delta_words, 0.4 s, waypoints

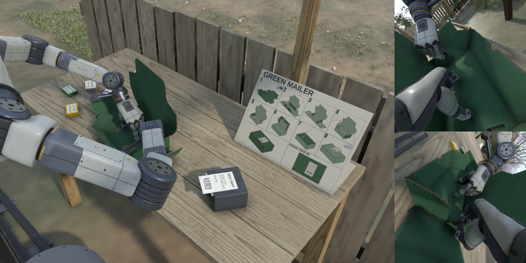R -161 909 1005, 26 94 23, -50 -8 86, 0, tips 16 38 106, 19 51 109, 7 45 63, -10 42 56, -22 42 51. L -270 939 1118, 2 100 0, -64 1 77, 53, tips 16 1 124, 16 -90 126, 6 -44 72, -10 -41 64, -21 -39 59. Base. Camera 956, 0 64 77, 100 1 0

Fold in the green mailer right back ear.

R down 9 away 1 tipnear 1t505523483i506478480m500500500r500500500l500500500 L left 4 down 25 away 3 tipleft 1 close 1t499498500i499497500m500500500r500500500l500500500 B500500500
